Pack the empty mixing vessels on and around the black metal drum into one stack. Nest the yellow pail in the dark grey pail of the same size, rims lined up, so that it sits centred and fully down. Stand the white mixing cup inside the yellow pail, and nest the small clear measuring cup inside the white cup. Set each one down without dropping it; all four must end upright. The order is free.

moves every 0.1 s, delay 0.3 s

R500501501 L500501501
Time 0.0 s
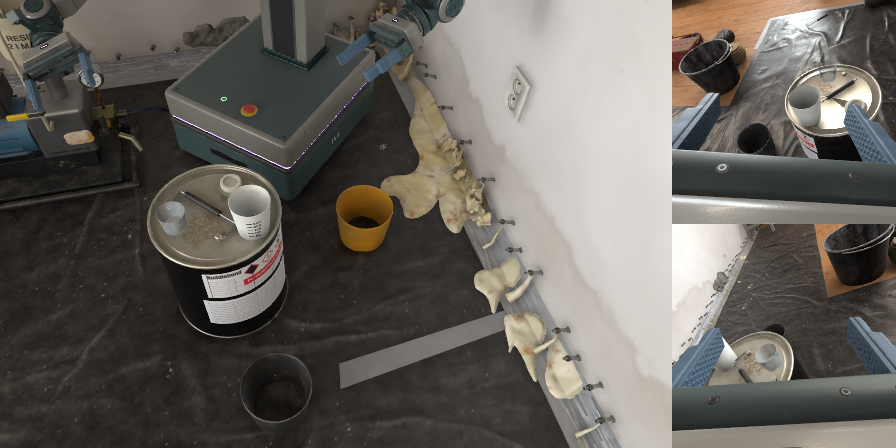C553 R366689476540524412411533469110e388652600 L510668474423537448460535585110e597579540

hold
R500500500 L500501500500500500489
R499496499499500500500 L494498498502497500500
R499490497497500500500 L487494495504494499478
R499487497 L481491493506492499500
R499488497497499500500 L479492493507491499500
R499489498497499500500 L480493493507491499500
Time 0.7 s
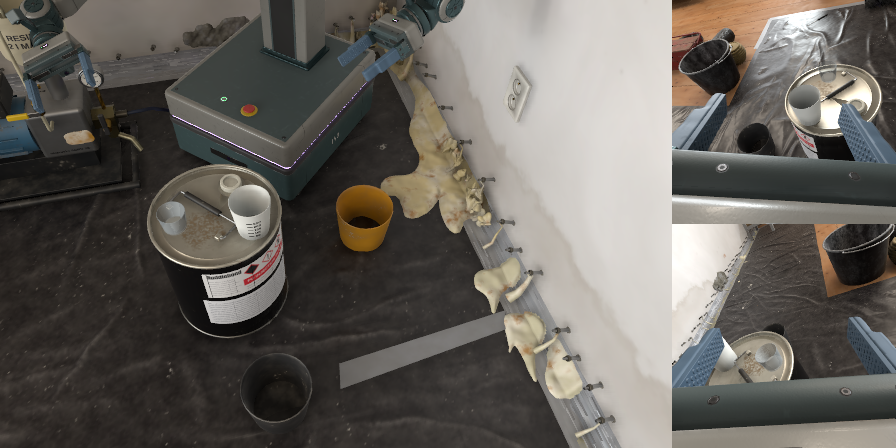C553 R366689476540524412411533469110e388652600 L510668474423537448460535585099e597579540

R499489498497500501500 L480494494506491500500
R500489498497500501500 L480494494506492500500
R500491498 L481495494506492500480
R500493499498500500500 L483496494506492499500
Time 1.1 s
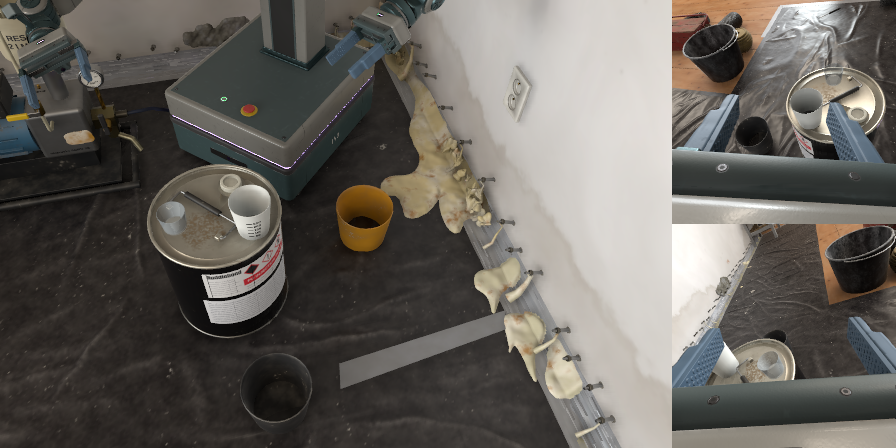C553 R366685475541521411411531467110e387652600 L504665471429542443451529582077e596579538

R499495499 L484497494506492499500
R500496500 L484498495506493499500
R500497500499500500500 L484498496505493500500
R500497500 L484498496505494500500
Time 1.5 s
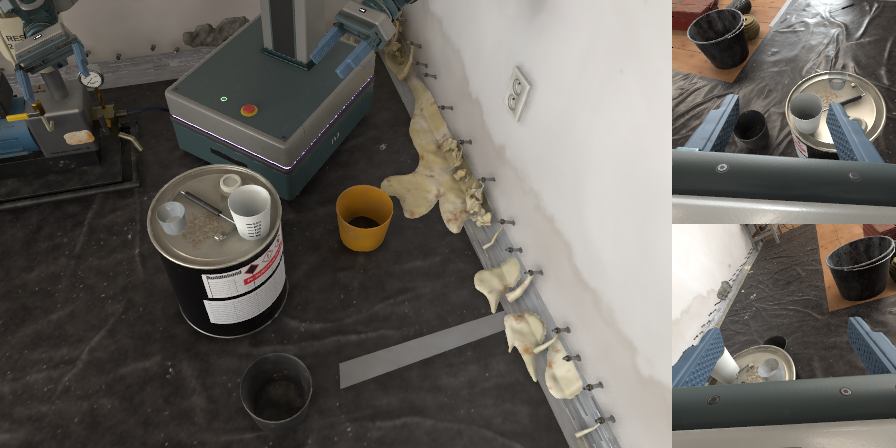C553 R366681474540519411411530466110e388652600 L497663468435546440443523579077e595585541

R500497499499499500500 L484499496505494500500
R500497499 L484499495506494499500
R500498500499500500500 L478500493508490499484
L466501488512484498500
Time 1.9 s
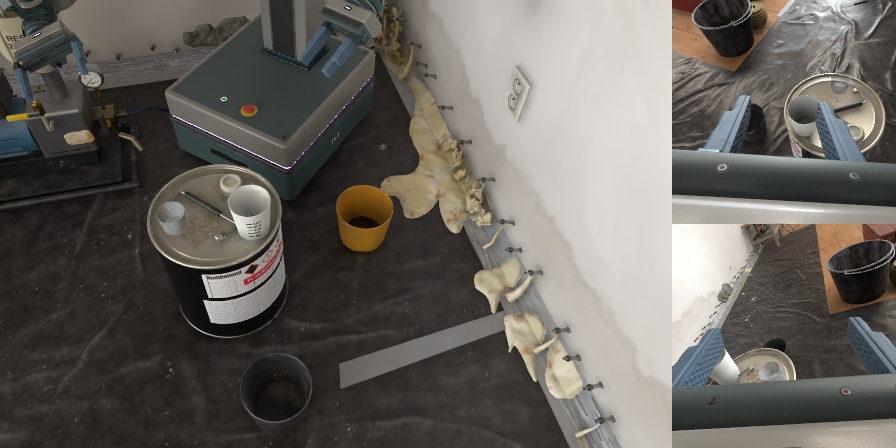C553 R366680474540518410411530466110e388652600 L492662466440550437437518575057e592594545

R500500501 L453504486516479498473
L444507485519477498500
R499501500 L441510485520476498484
L440514484521475498500
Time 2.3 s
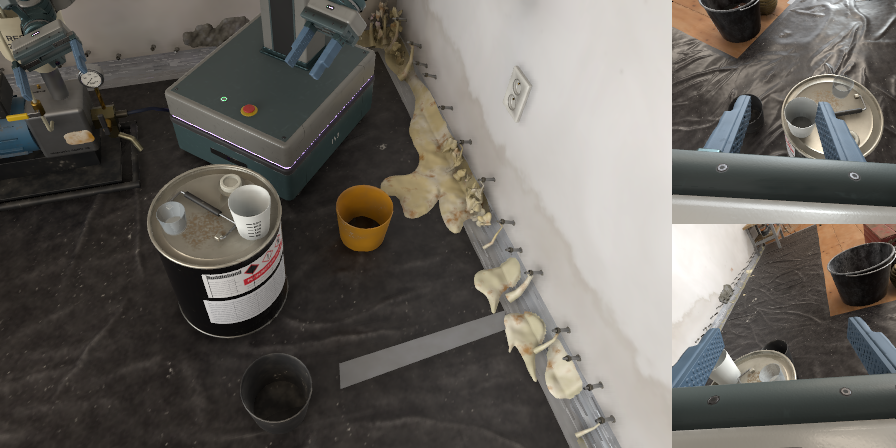C553 R366679473540518410411529466110e388652599 L485661463448556435428513568057e584609551

L439518484521474498496
L439522484521473499500
L439524485521473498497
L440527486521474498500
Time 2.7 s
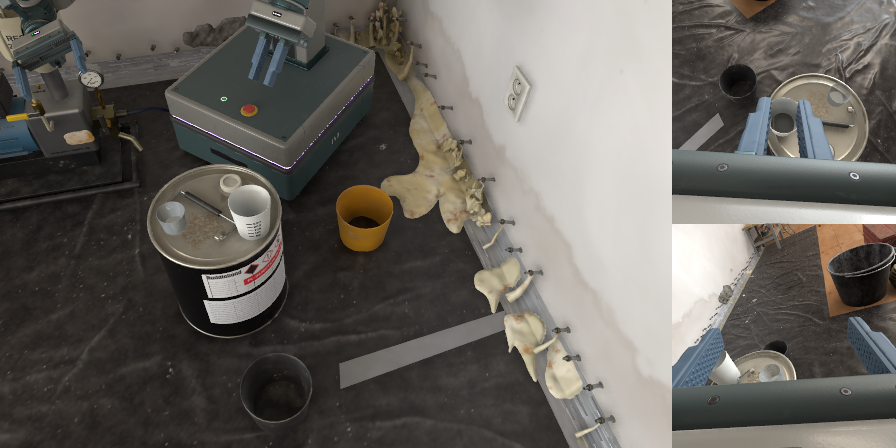C553 R366679473540518410411529466110e388652599 L466664457468571438412501547022e542645557

L441528486520474498500
L441530487520475498500
L443530487519475498500
L446530488518477498500
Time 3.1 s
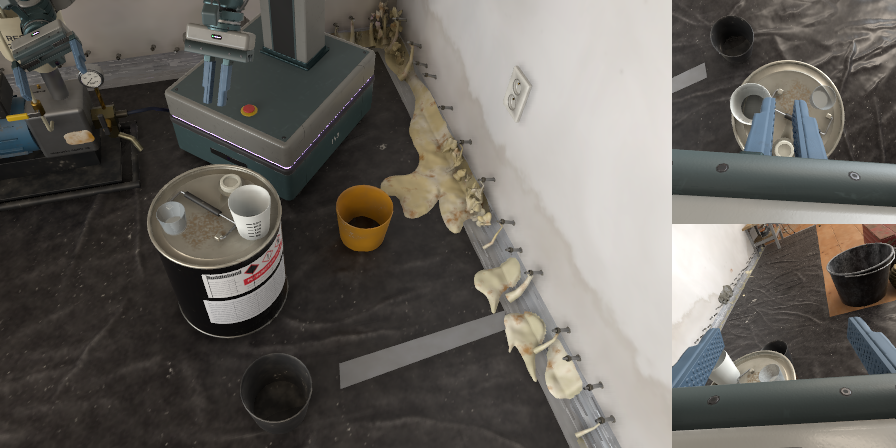C553 R366679473540518410411529466110e388652599 L445672451487586450402494516015e497654551

L451528489516478498500
L461522492513483499500
L472516494509488499500
L485509497505493500500
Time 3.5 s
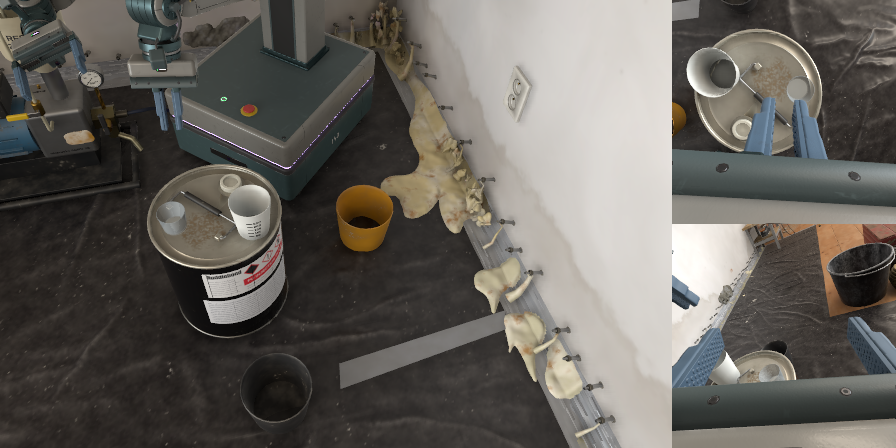C553 R366679473540518410411529466110e388652599 L425682445501595470401496485015e471648538

hold
hold
hold
hold
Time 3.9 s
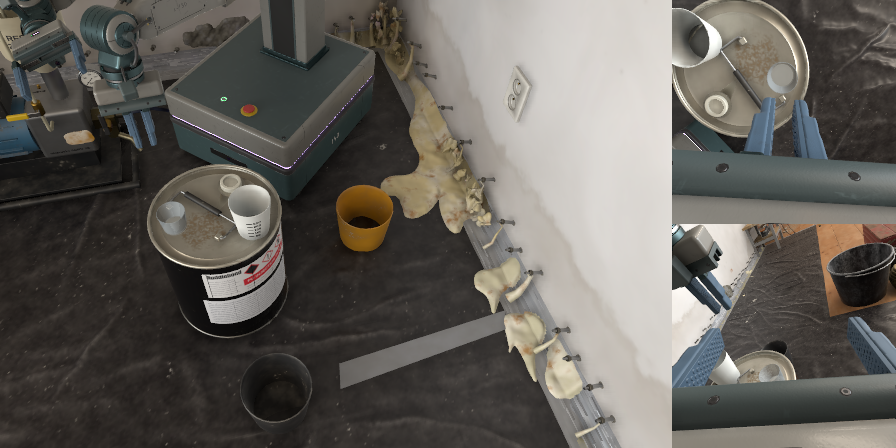C553 R366679473540518410411529466110e388652599 L414689443506598483405501469015e461641527

hold
L500501501
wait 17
R500501501 L501502500
R500505501e499504500 L501505500e501504499
R500511501e499510500 L501511501e500510499
R501518500e500518499 L500518501e500518500
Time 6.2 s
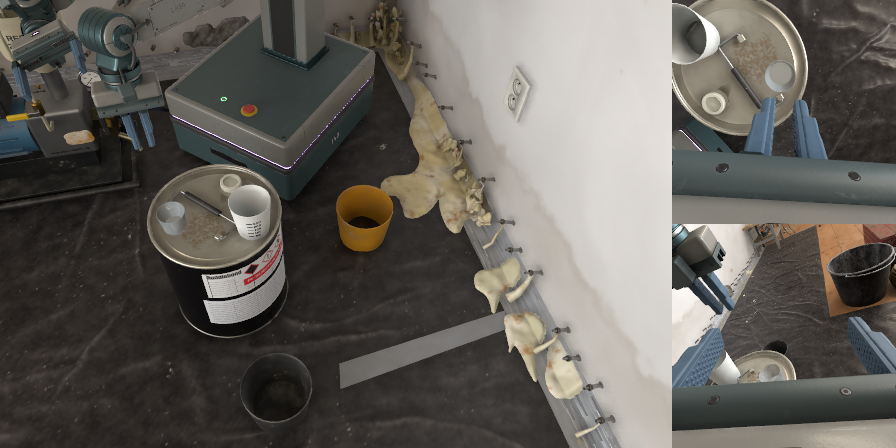C553 R366679473540518410411529466110e388652599 L413689443506598483405500468015e461641526

R500524500e499523499 L500525501e500523500
R500530500e499525499 L500530500e500526499
R500531500e499526499 L500531500e501526499
R501529500e499526499 L500529500e500526499
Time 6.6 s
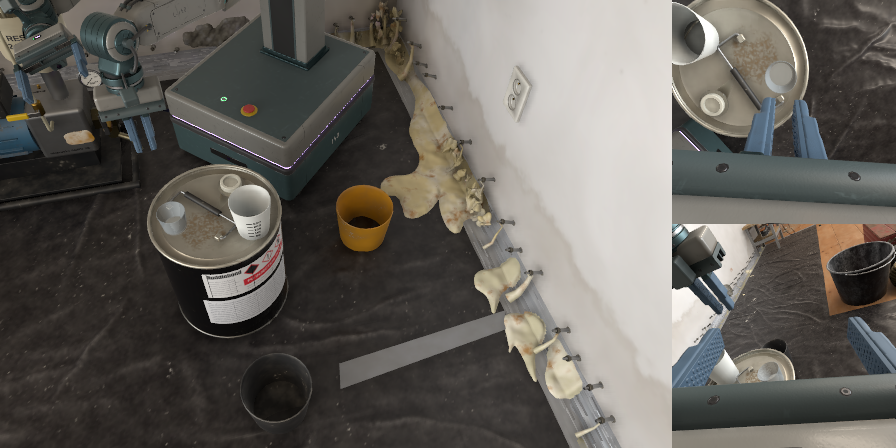C553 R366683473540518410411529466110e388656599 L414693443506598483405500468015e461646527

R501526500e500526500 L500527501e500526499
R501526501e500526500 L501526501e500526500
R500527501e499526500 L501527501e500526500
R500528501e499526500 L500527500e500526499
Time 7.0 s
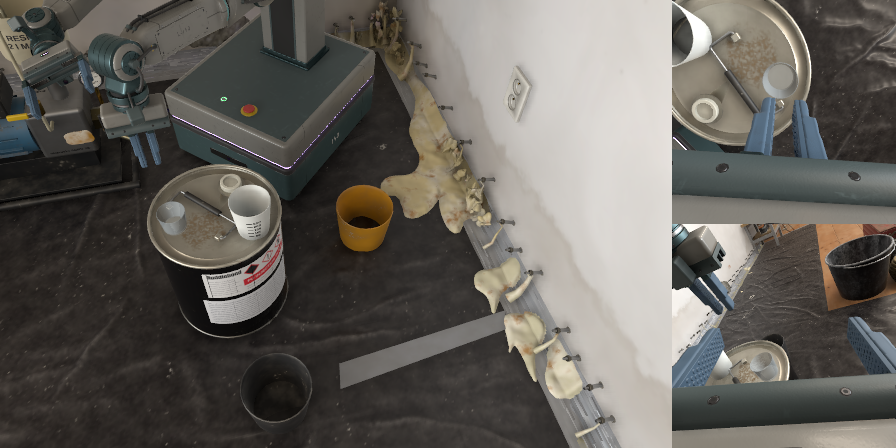C553 R366693473540518410411529466110e388665599 L414704443506598483405500468015e461655526

R500526500e499526500 L500526500e500526499
R500525500e500526500 L500525500e500526499
R500525500e500526500 L500525501e500526500
R501527501e500526500 L500527501e500526500
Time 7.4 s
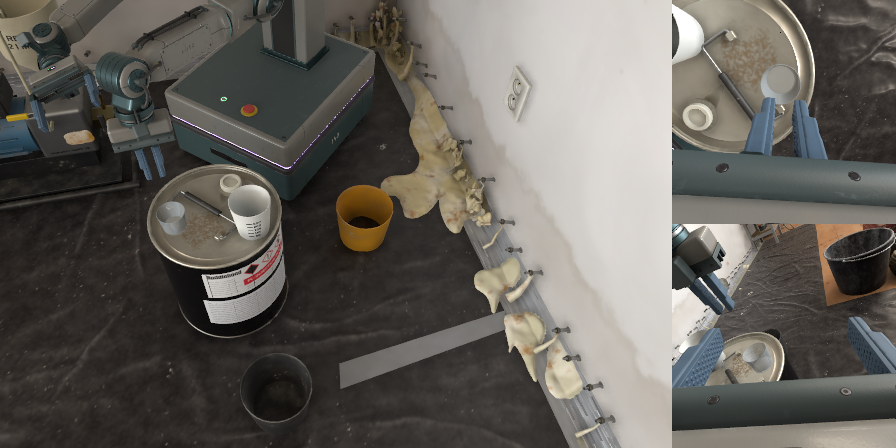C553 R366701473540518410411529466110e388672599 L414712443506598483405500468015e461661526

R501527501e500526500 L500527501e500526500
R501526501e500526500 L501526500e500526499
R500525500e500526500 L501525500e500526499
R500526500e499526500 L501526500e500526499
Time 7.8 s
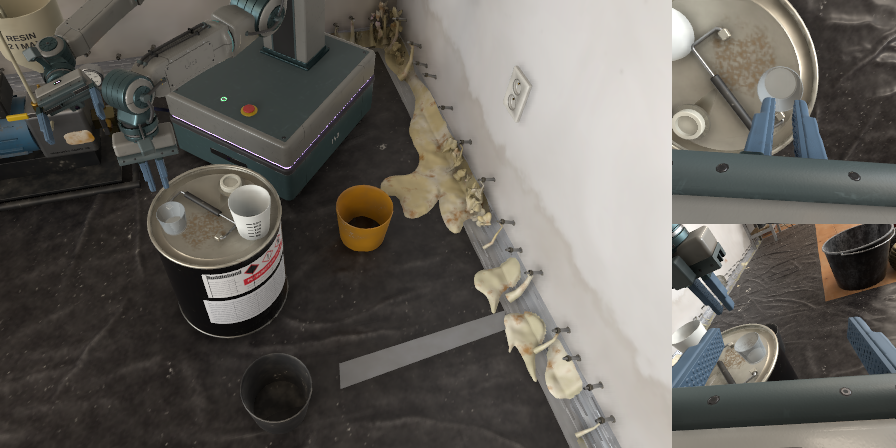C553 R366710473540517410411529466110e388681599 L414720443506598483405500468015e461670526

R500524500e500526500 L500524501e500526500
R500520500e500526501 L500520501e499525500
R500512501e500519501 L500512501e499518500
L500506500
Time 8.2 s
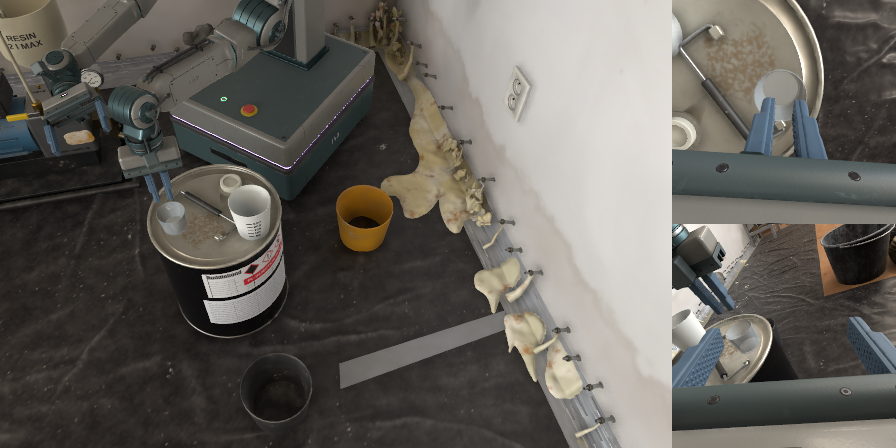C553 R366719473540518410411529466110e388690599 L414729443506598483405500468015e461679526

hold
hold
hold
hold
